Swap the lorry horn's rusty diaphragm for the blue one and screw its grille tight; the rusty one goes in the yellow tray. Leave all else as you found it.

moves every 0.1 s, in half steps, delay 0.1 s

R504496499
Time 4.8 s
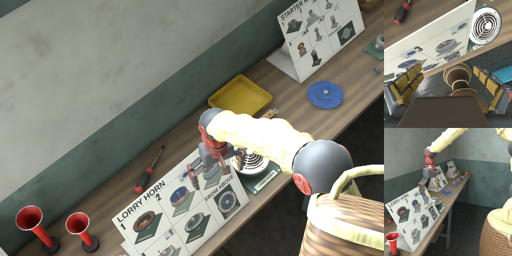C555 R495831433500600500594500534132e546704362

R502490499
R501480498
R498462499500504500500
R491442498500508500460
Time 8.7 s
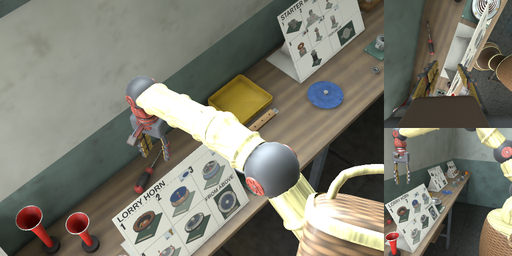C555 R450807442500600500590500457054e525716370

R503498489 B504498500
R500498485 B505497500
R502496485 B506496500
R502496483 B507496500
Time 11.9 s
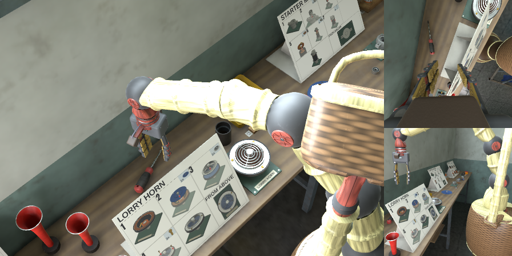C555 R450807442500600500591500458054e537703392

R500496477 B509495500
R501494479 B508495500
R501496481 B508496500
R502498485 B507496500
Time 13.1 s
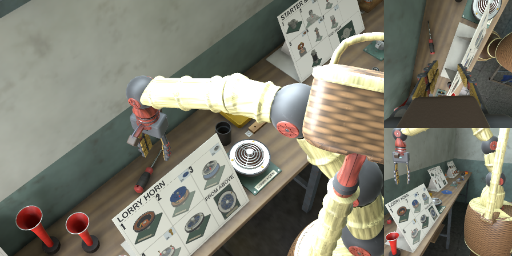C555 R450807442500600500591500458054e539702396

hold
hold
R494498508
R480504518
R461518533
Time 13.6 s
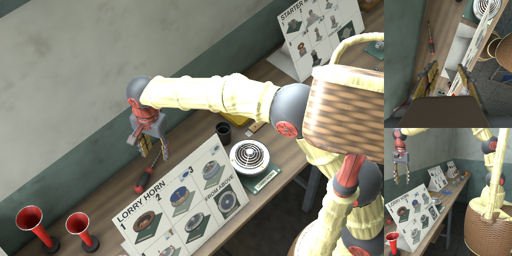C555 R449807443500600500591500458054e536704397

R448536545
R447562549500498500500
R452584546
R464602537
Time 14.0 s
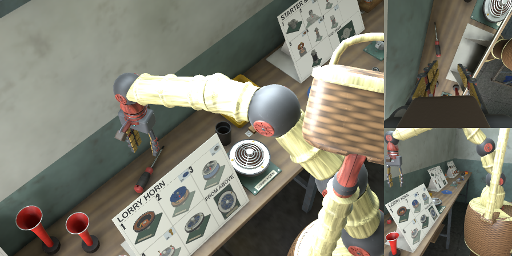C555 R438818453501600499591499458054e523716406

R476614527
R483622521503498503500
R484624519
R486622518501498502500
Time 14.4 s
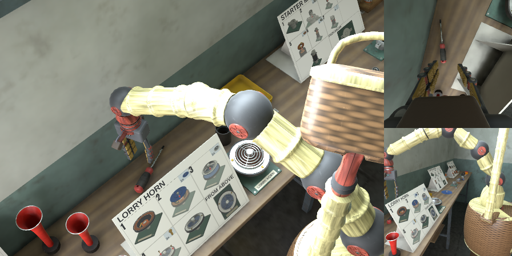C555 R432844460501600500591499459054e513730413

R488614516
R491596513
R495572505
R501542502
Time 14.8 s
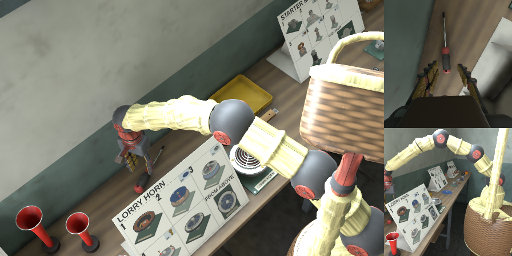C555 R429865463501600499591498459054e507741418

R503522497
hold
R503500497
hold
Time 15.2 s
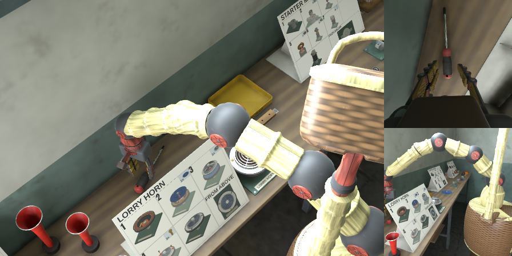C555 R429872463500600500591499459054e505745419

hold
R502496499
hold
R502496499
R502496499
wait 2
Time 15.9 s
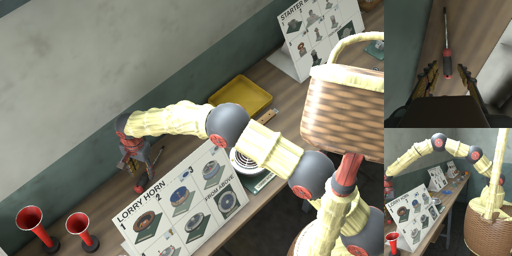C555 R428872463500600500591500459054e505745419

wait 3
R502502499
R502510499501498502500
R502524499
R502534499
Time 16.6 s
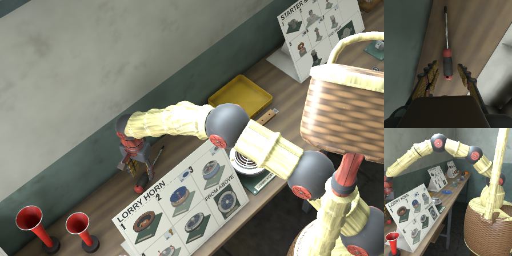C555 R428875464500600500592500460054e504746419

R502538499
R502532499
R504520499
R504508499
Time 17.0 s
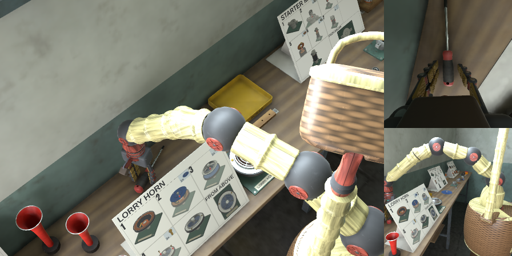C555 R428883464500600500592500460054e503751420

hold
hold
R502496499500500500460
R501496498500500500460
R501496498500500500460
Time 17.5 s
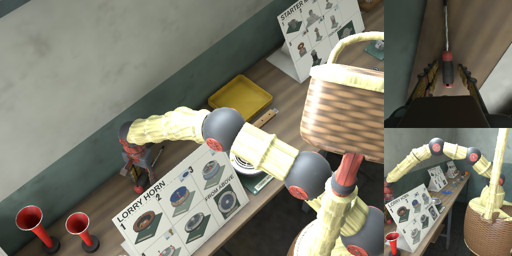C555 R428883464500600500592500460054e502752420

hold
R504496499500500500460
R504496499500500500460
R504496499500500500467
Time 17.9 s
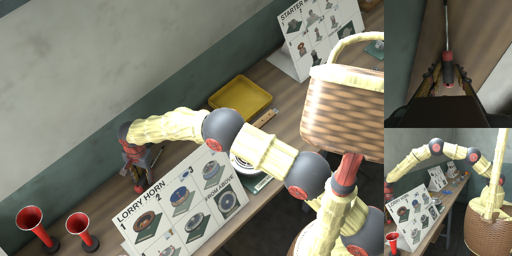C555 R428883464500600500592500460033e502752420

hold
hold
hold
hold
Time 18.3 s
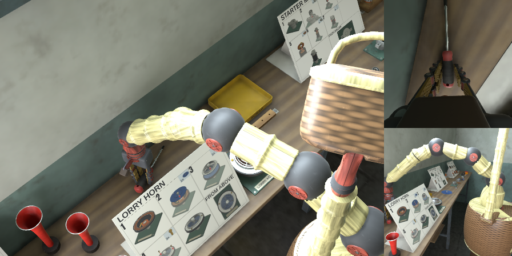C555 R428883464500600500592500460032e502752420

hold
R502490499
R502482499
R502474499
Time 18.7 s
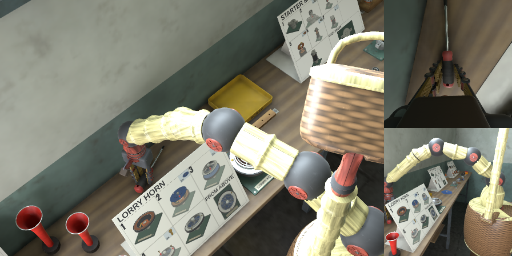C555 R428883464500600500592500460032e503751420

R503470497
R503472497
R502478499
R502486499
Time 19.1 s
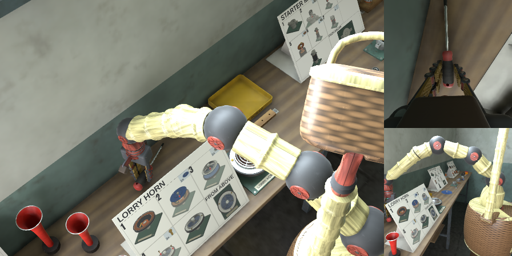C555 R428878464500600500592500460032e504748420

hold
hold
hold
R512486505502498501500
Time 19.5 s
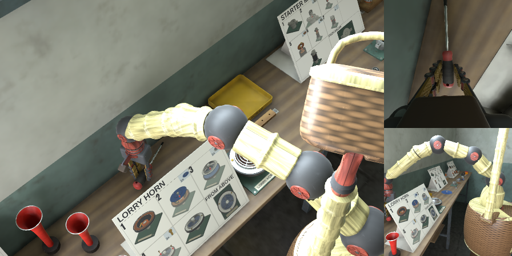C555 R428877464500600500592500460032e504748420

R524476512502494501500
R547460527500490500500
R569450540499488498500
R587440553500484500500
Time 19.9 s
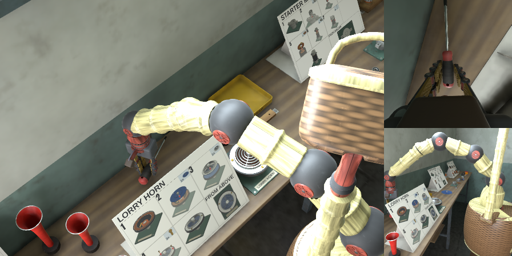C555 R437870469499600500594501466032e510740421

R601438560499480498500
R606438563499480498500
R604438563499480498500
R604438563501478498500
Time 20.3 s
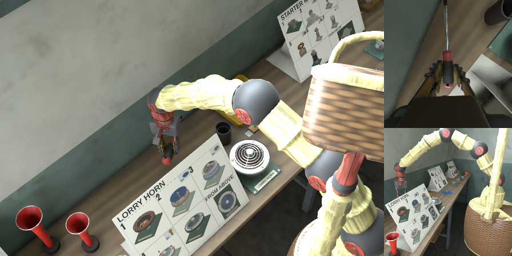C555 R456859480499600500598501479032e521731424

R604438563501478498500
R604438563501478498500
R606438563499480498500
R607446560499480498500
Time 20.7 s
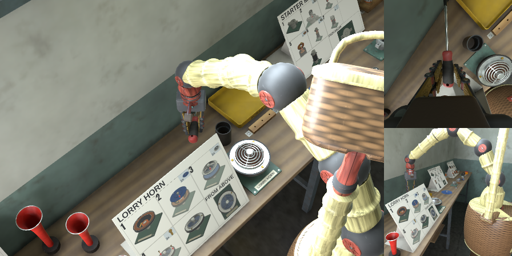C555 R481845495499600500600501497032e539719427

R610456553501478498500
R615476542501478498500
R619496528501480498500
R623518519501480498500
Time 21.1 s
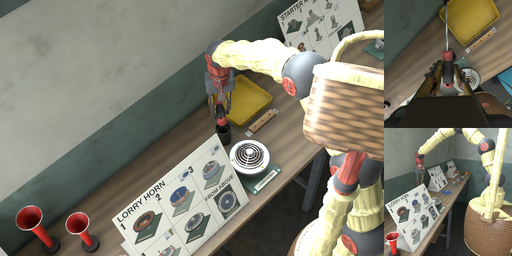C555 R505841504499600500599501512032e552714429

R626534514501478498500
R625546512499478498500
R623552512499480498500
R623552512501480498500
